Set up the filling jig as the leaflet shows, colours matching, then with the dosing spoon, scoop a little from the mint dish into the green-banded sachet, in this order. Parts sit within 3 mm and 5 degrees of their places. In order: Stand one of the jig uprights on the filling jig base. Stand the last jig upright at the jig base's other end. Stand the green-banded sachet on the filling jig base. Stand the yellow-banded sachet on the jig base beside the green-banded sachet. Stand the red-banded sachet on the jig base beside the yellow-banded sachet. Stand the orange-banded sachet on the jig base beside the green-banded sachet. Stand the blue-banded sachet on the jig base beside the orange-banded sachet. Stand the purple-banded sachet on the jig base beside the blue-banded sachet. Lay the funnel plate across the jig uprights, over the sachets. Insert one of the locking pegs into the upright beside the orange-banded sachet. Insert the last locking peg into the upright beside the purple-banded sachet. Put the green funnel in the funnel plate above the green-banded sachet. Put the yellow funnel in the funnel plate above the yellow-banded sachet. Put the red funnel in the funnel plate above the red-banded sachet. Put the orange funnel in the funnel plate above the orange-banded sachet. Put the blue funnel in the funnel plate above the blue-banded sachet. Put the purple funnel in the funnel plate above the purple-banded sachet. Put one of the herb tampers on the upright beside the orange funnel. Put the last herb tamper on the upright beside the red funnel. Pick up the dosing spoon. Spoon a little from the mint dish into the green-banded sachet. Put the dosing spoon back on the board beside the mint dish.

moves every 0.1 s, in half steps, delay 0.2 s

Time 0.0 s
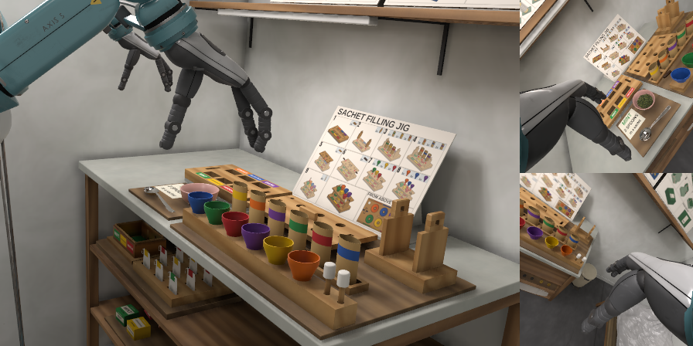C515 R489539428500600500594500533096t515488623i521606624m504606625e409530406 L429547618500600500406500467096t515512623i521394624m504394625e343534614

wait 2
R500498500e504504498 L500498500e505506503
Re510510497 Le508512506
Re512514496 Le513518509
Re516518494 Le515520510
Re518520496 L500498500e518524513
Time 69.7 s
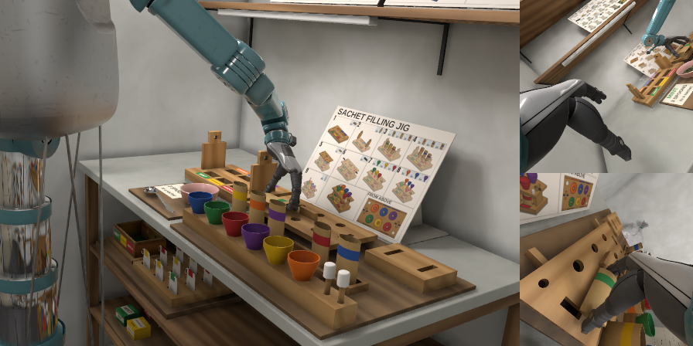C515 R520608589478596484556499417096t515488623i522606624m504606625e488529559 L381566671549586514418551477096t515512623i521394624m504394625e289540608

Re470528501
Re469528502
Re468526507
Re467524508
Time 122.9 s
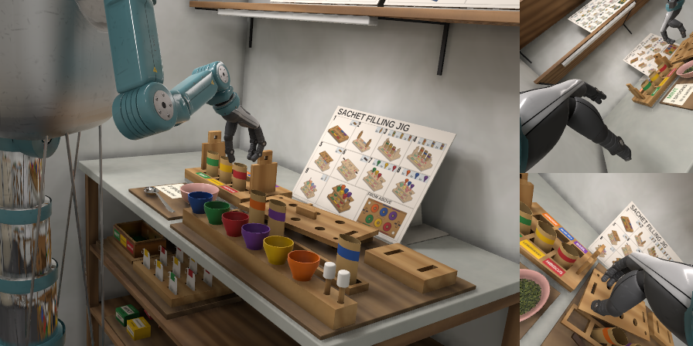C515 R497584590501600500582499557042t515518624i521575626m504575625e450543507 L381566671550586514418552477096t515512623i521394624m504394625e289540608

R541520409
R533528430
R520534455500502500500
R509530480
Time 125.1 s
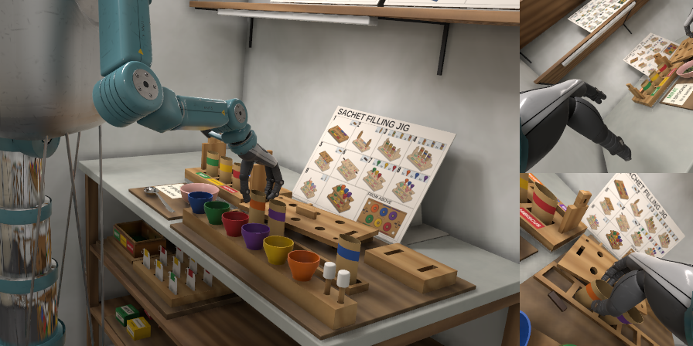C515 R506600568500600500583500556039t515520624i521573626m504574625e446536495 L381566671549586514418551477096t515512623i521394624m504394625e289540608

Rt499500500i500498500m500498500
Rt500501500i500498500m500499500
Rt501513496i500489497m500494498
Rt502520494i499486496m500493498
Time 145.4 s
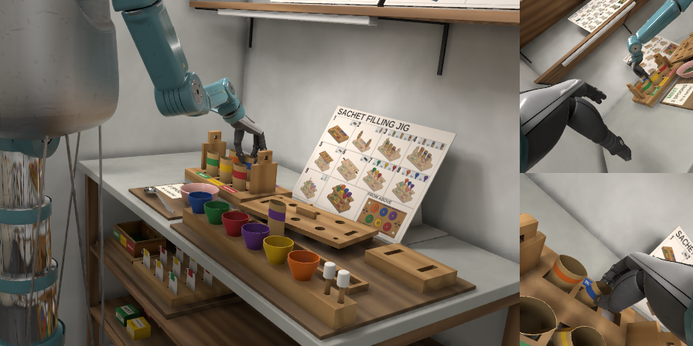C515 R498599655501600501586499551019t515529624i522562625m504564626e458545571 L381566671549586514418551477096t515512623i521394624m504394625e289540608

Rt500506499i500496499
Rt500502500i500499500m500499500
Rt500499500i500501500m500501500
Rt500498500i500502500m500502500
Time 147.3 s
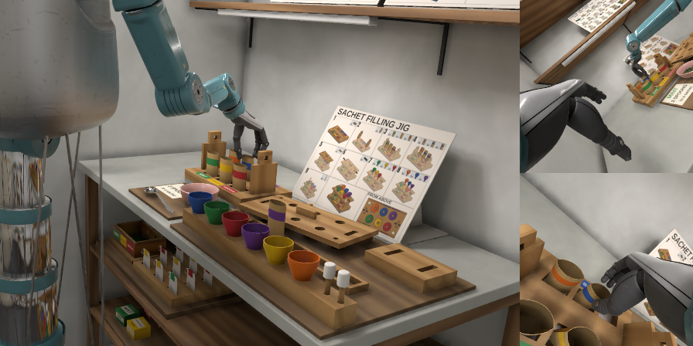C515 R497593654501600501586499551038t515520625i521573626m504573626e459545569 L381566671549586514418551476096t515512623i521394624m504394625e289540608

R517442411497498500500
R521464395
R523480389499498502500
R522492386499498502500e516500391
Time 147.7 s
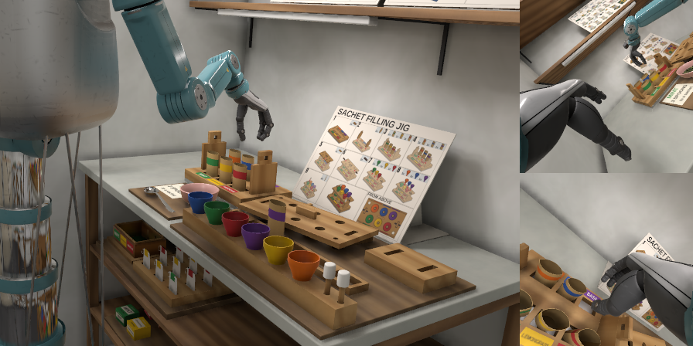C515 R500578639501600501586499552041t515519625i521575626m504575626e463548554 L381566671550586514418551477096t515512623i521394624m504394625e289540608

R522500386497496500500
R522504386
R521506387
R522506386500498500500
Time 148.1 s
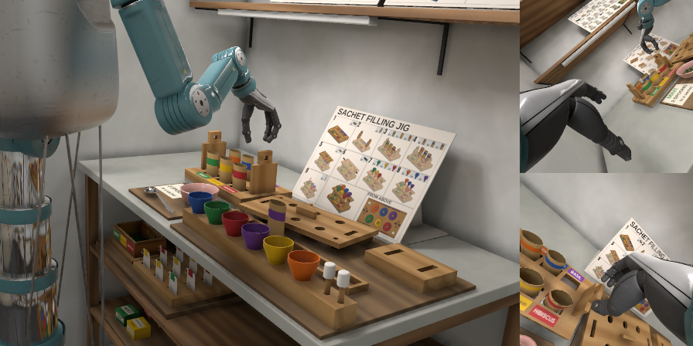C515 R505576615501600500584499553041t515519625i521575626m504575626e464547531 L381566671550586514418552477096t515512623i521394624m504394625e289540608

R524506387
R523506389499498502500
R521506387499498502500
R521508387
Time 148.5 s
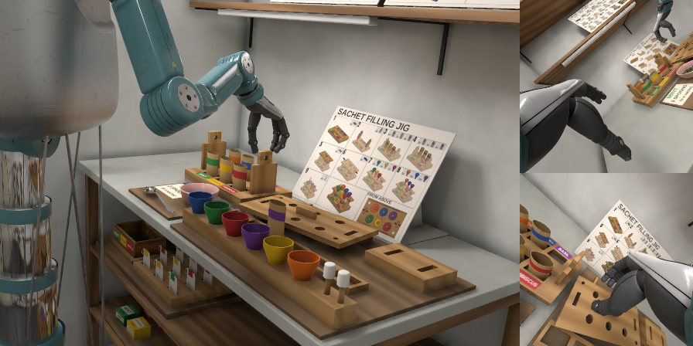C515 R510577591501600501584499555041t515519625i521575626m504575626e460540508 L381566671550586514418552477096t515512623i521394624m504394625e289540608

R521512387498498499500
R522526390
R520538399500498500500
R514550424
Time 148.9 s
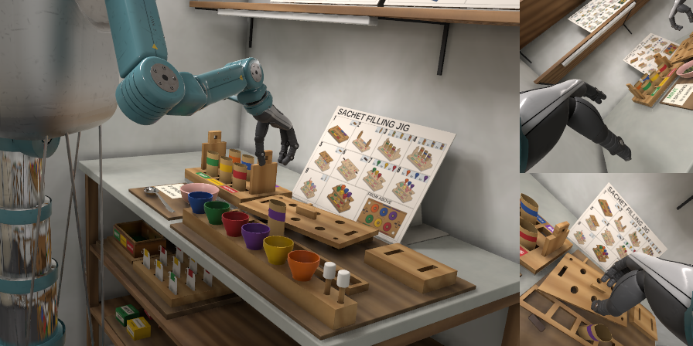C515 R514580567500600500583500556041t515519625i521575626m504575626e453530491 L381566671550586514418552477096t515512623i521394624m504394625e289540608

R510556451
R505546476
R501528491
R500514500
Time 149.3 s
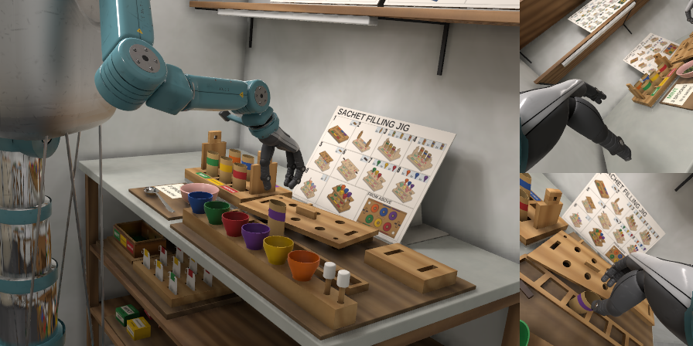C515 R517590552500600501582500557041t515519625i521575626m504575626e449527486 L381566671550586514418551476096t515512623i521394624m504394625e289540608

R499508502
hold
hold
hold
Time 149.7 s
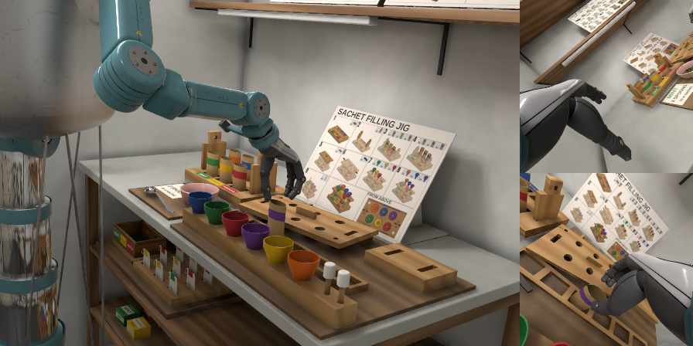C515 R517593552500600500582500557041t515519625i521575626m504575626e449527487 L381566671549586514418551477096t515512623i521394624m504394625e289540608

R500514500
R500528500499500502500
R500534500
R500532500
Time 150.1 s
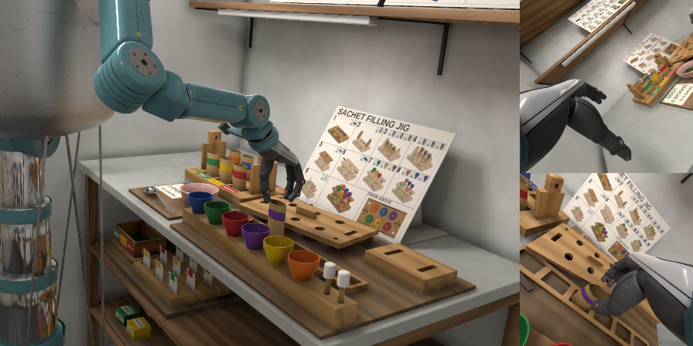C515 R517596552500600500583500557041t515519625i521575626m504575626e449528488 L381566671549586514418551477096t515512623i521394624m504394625e289540608

R499520502
hold
hold
Rt500504500i500495500m500497500
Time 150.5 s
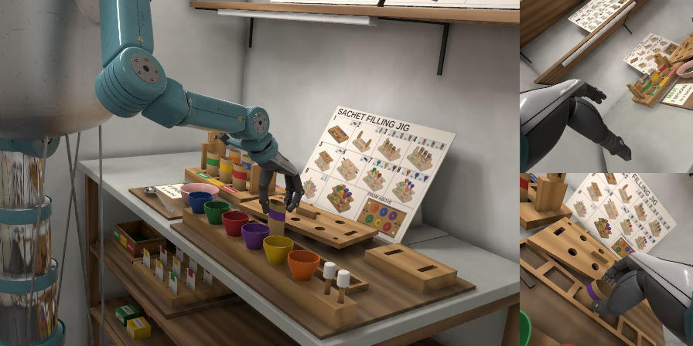C515 R517600552499600500582501557041t515519625i521575626m504575626e449530490 L381566671549586514418551477096t515512623i521394624m504394625e289540608

Rt500510500i500490500m500491500
Rt500512500i500493500m500489500
Rt500505500i500492500m500494500
Rt500504500m500496500
Rt501512496i499490497m501496498
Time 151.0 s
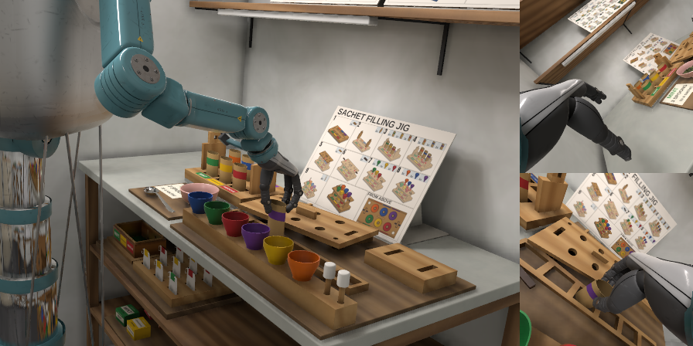C515 R517600552499600500582501557024t515527625i521567626m504566626e449530490 L381566671549586514418551477096t515512623i521394624m504394625e289540608

Rt503525491i499484494m501492496
Rt503522493i499487495m500494497
Rt502515496i500491497m500496499
Rt501513496
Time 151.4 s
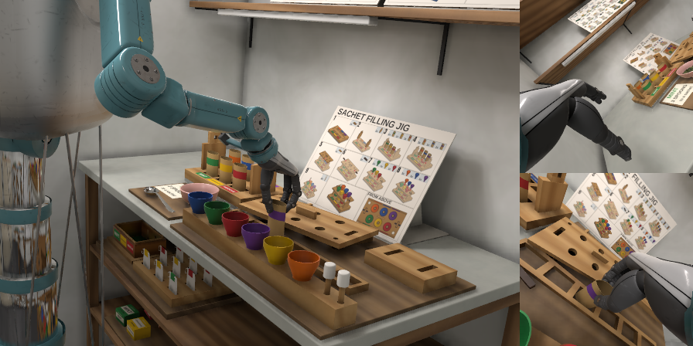C515 R517600552499600500582501557018t515530624i521563625m504564625e449530490 L381566671549586514418551477096t515512623i521394624m504394625e289540608

Rt501511497m500497499
R500496500t501509498i499493498
R500480500t502507498i499494498
R499458502m500498499
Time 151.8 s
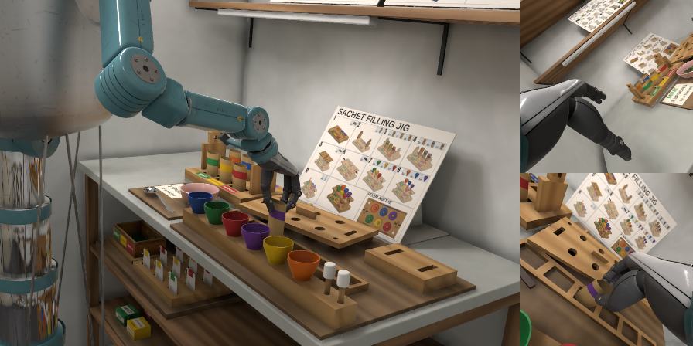C515 R517600552499600500582501557016t515532623i521562625m504563625e449530489 L381566671549586514418551477096t515512623i521394624m504394625e289540608

R492432514t501506498i500495498m500499499
R484418533e508486489
R472420556t501510497i500492498m500497499
R461434575502500501500t502515496i500489497m500495499
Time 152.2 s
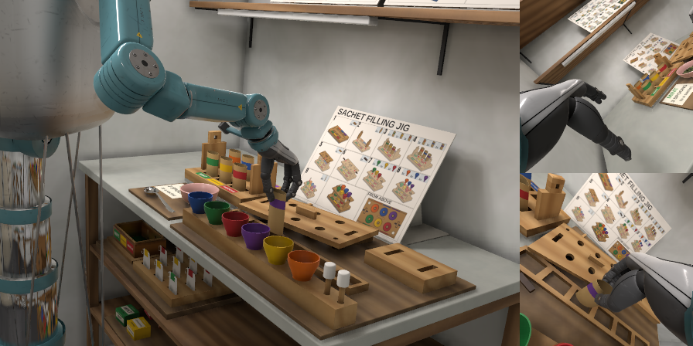C515 R516590554500600500582500557017t515531624i521562625m504563624e449527487 L381566671549586514418551477096t515512623i521394624m504394625e289540608

R456448586503500502500t502519494i499487496m500493498
R454458592503500502500
R453464594503500502500t502517494i499488496m501495498
R453466597503500502500t502513496i500490497m501496499
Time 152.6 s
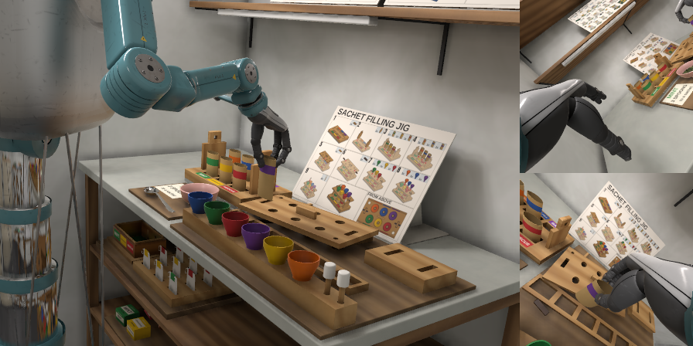C515 R507576571499600501583500556015t515532624i521562625m504562624e452534494 L381566671549586514418551476096t515512623i521394624m504394625e289540608

R456466599503498502500t502511497i500492498m500497499
R463466601503498502500t501509497
R474464602503500502500t501508498i500494498m500498499
R486464603504500505500t501506499i500495499e548520608
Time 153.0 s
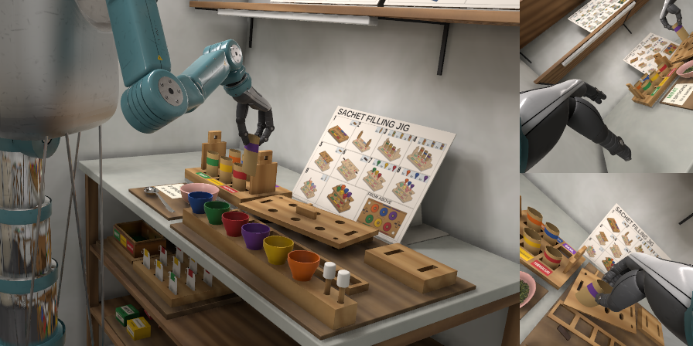C515 R498569592498600503582500557014t515533623i521561625m504562625e459542511 L381566671549586514417551476096t515512623i521394624m504394625e289540608

R502464604t501505499i500496499m500499500
R519464602503500502500t501505499i499497499
R538472598504500501500t501504499m500499500
R550488592504498501500t501502499i500498499m500499500
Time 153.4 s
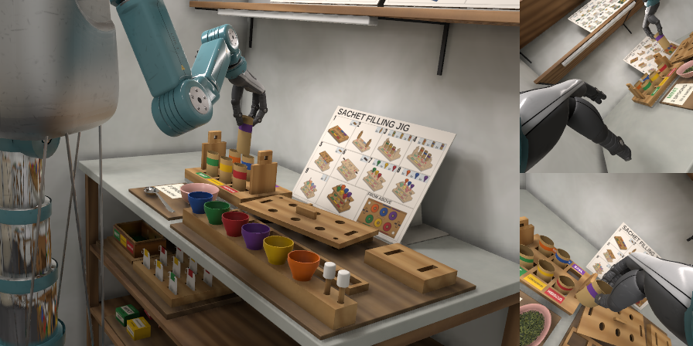C515 R496561614495600505582501557016t515531624i521562625m504563625e469545535 L381566671549586514417551476096t515512623i521394624m504394625e289540608

R549526579503498502500t501501500m501500500
R542564565503500502500t501503500
R529592542504500501500t501507498i500496499m500499499
R517604524t501510497i499495499m500498499
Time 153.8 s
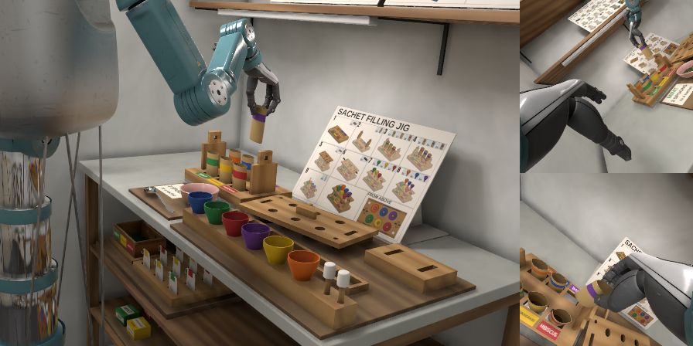C515 R506563632494600507582501557019t515529624i521562625m504563625e473543550 L381566671549586514417551476096t515512623i521394624m504394625e289540608

R509600511t501508498
R504586505t500509498i499493498m500496499
R500562500t501510498i500492498
R500538497t501510497
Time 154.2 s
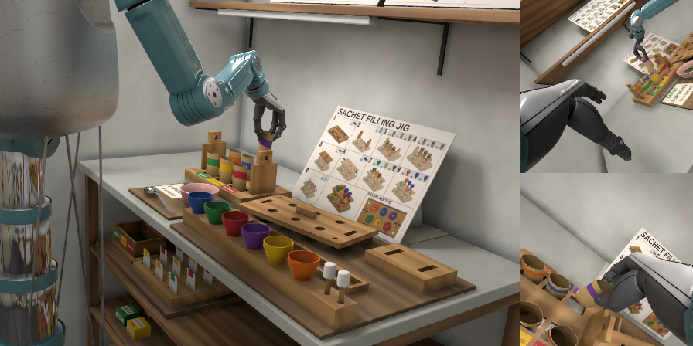C515 R509582638494599508582501557018t515531624i521563626m504564625e469545551 L381566671549586514418551476096t515512623i521394624m504394625e289540608

R500518497t501507498i500495498m500498499
R500510500t500504499i500497499m500499500
Rt500503500
Rt500504499
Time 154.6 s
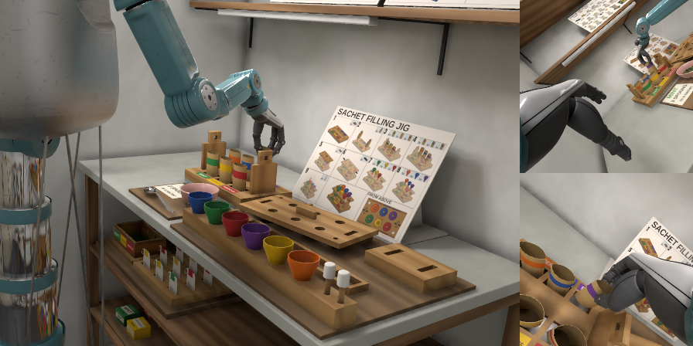C515 R509589638494599508582500557017t515531624i521562625m504563625e467546550 L381566671549586514418551477096t515512623i521394624m504394625e289540608

hold
Rt501504499i500498500
hold
R498502499498504499500
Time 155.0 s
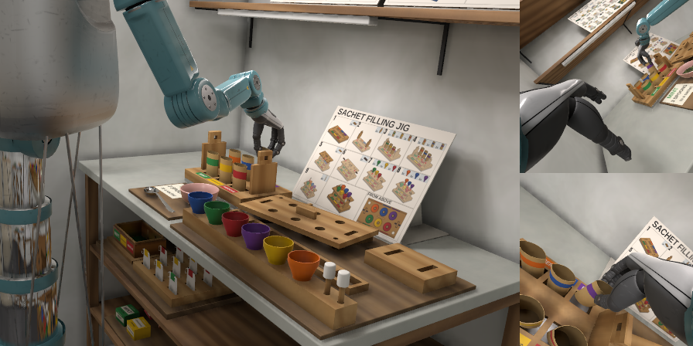C515 R509590638494599509582500557018t515530624i522562625m504563626e467546551 L381566671549586514418551477096t515512623i521394624m504394625e289540608

R497504500498506499500
R496504502498506499500t500503499
R499506502497504498500t500502499i499498499m500499499
R499510502
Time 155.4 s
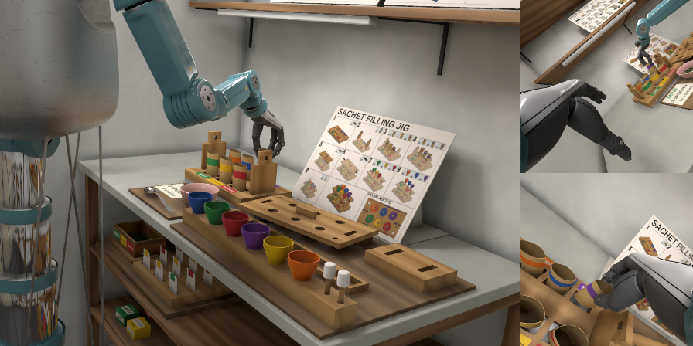C515 R509590638495600508584500555019t515529624i522563626m504564626e466547552 L381566671549586514418551476096t515512623i521394624m504394625e289540608

R500514500t500504499
R501510498498500499500t501507499i500496499m500498500
R502506497497500498500t501511497i500494498m500497499
R499506502493500495500t501512497i500492498m500496499
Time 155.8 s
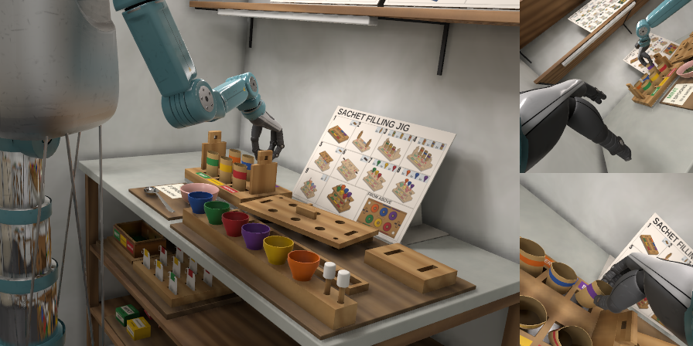C515 R509593638496600507584500554020t515529624i521563626m504564625e466547552 L381566671549586514418551477096t515512623i521394624m504394625e289540608

R494512508490500493500t501511497i500493498
R493520510492500494500t501509498
R494526508493500495500t500508498i499495499m500497499
R497522505495500497500t500507499
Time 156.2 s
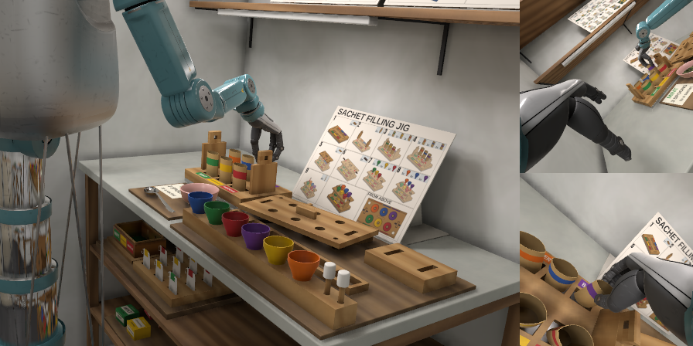C515 R509595638499600501584500554017t515530624i522562625m504563625e465547555 L381566671549586514418551476096t515512623i521394624m504394625e289540608

R498516503t500506499i499496499m500498499
R499510502t501505499i500496499
R499506502t501504499i500497499m500499499
Rt500503499i500498499m500499500
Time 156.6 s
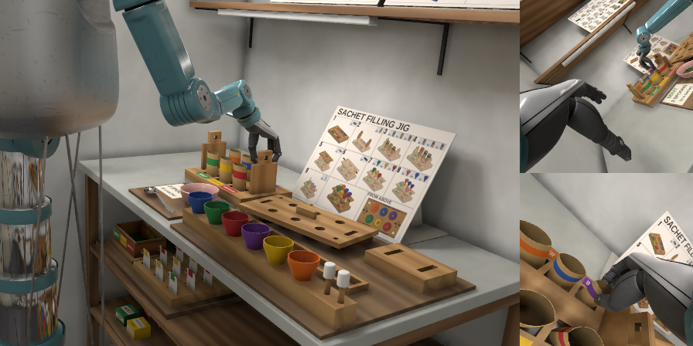C515 R508599639501600498584500554017t515530624i521562626m504563625e464547557 L381566671549586514418551477096t515512623i521394624m504394625e289540608

hold
Rm500499500
Rt500505499
Rt500504499
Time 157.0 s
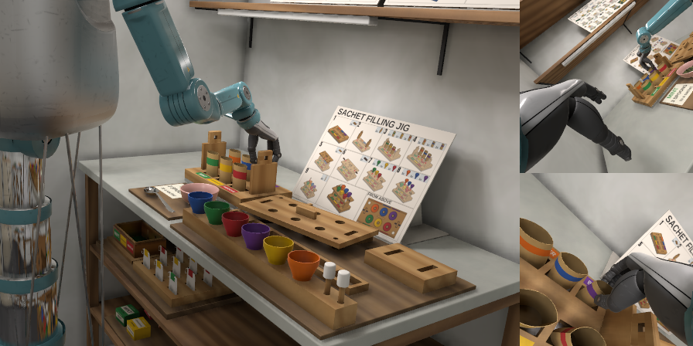C515 R508599639501600499584500554019t515529624i521563625m504563626e464547557 L381566671549586514418551477096t515512623i521394624m504394625e289540608

Rt500501500i500499500m500499500
Rt500499500i500501500m500501500
Rt500499500
Rt500498500i500502500m500502500
Rt500498500i500503500m500503500
Rt500495500i500506500m500506500
Rt500493500i500508500m500508500
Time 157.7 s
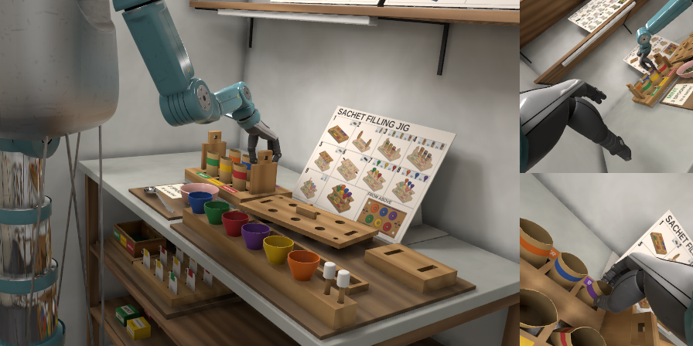C515 R508599639501600499584500554023t514527624i521565626m504565626e464547557 L381566671549586514418551477096t515512623i521394624m504394625e289540608

Rt501495500
hold
hold
hold
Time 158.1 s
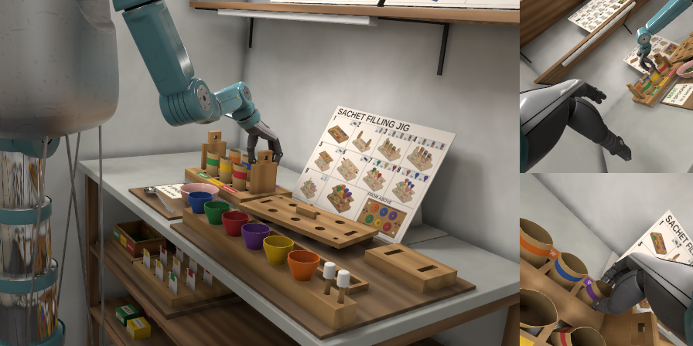C515 R508599639501600499584500554037t515521624i521573626m504573626e464547557 L381566671549586514418551477096t515512623i521394624m504394625e289540608

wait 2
R500480500
R501458498
R503432492e520492489
R507416483t500504500i500497500m500496500
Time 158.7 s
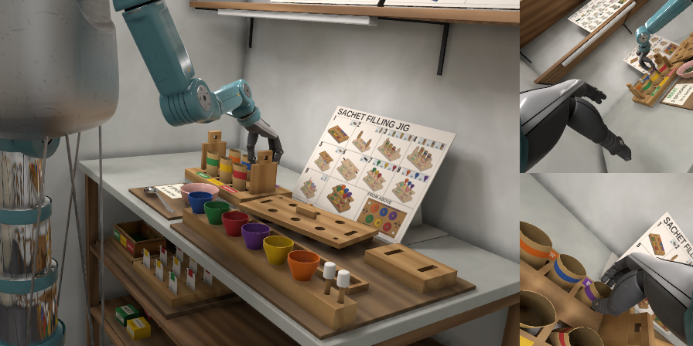C515 R508595639501600499584500554038t515521624i521573626m504574626e464547557 L381566671549586514418551476096t515512623i521394624m504394625e289540608

R519418460500496500500t500506500i500494500m500494500
R528432436499492502500t500502500i500499500m500499500
R537462416499490502500t500510498i500493499m500496499
R543490405499490502500t500501500i500498500m500498500
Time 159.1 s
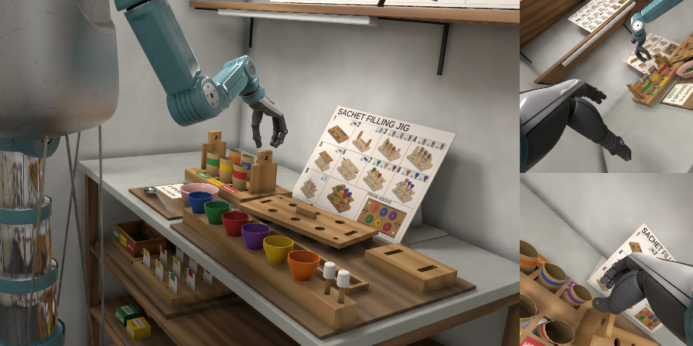C515 R511579631501600499583500556029t515525625i521569626m504570626e470545549 L381566671550586514418551477096t515512623i521394624m504394625e289540608

R542512402500490500500t500508499i500494499m500495499
R543524405500490500500t500497501i500501500m500499500
R542534407500492500500
R542538407502492501500
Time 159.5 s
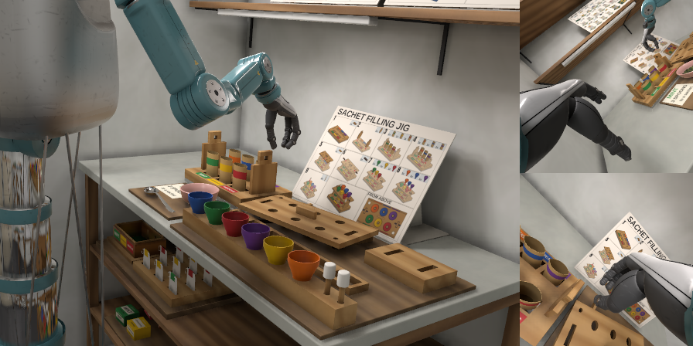C515 R520580611501600499578500562020t515530624i521565625m504566625e473541529 L381566671550586514418552477096t515512623i521394624m504394625e289540608

R542540407500492503500
R542540407500490500500
R541546411500490500500
R536550418500492500500
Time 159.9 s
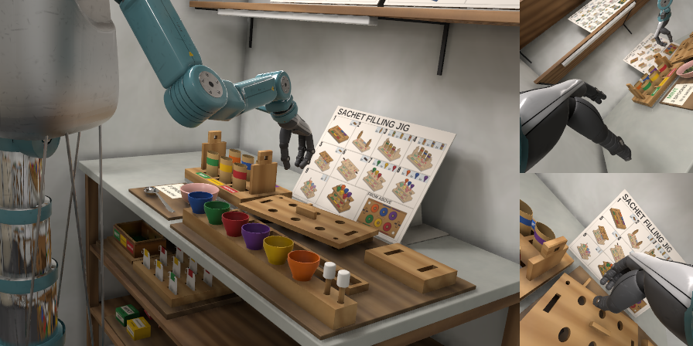C515 R529588591500600500574500567026t515526625i521567625m504567625e473536513 L381566671550586514418552477096t515512623i521394624m504394625e289540608

R527550438500494500500
R519548460
R509536480
R502520494
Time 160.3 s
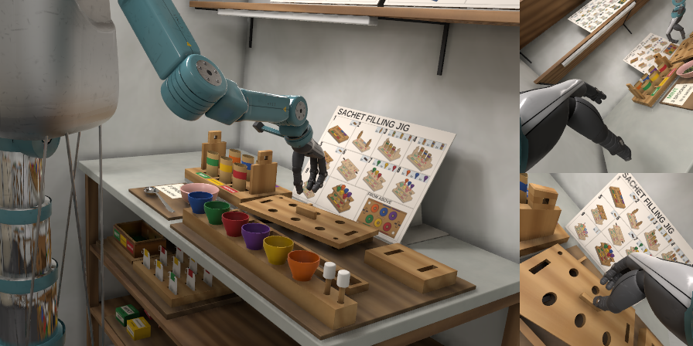C515 R535599577500600500571500571026t515526625i521567625m504567625e473532507 L381566671550586514418551477096t515512623i521394624m504394625e289540608

R498512499
hold
R500504500
hold
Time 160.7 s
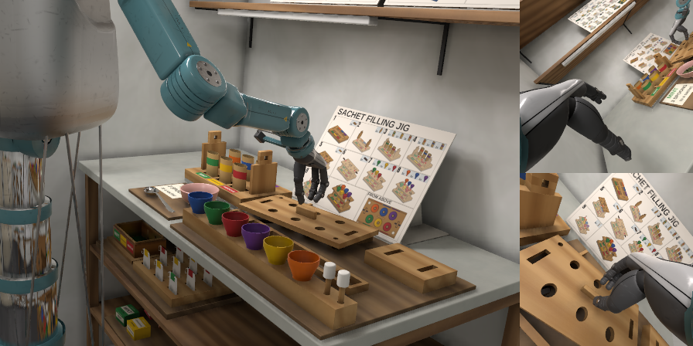C515 R536602576500600500571500571026t515526625i521567625m504567625e473533508 L381566671549586514418551477096t515512623i521394624m504394625e289540608

hold
hold
R500514500500498500500
R499528502
R500534503
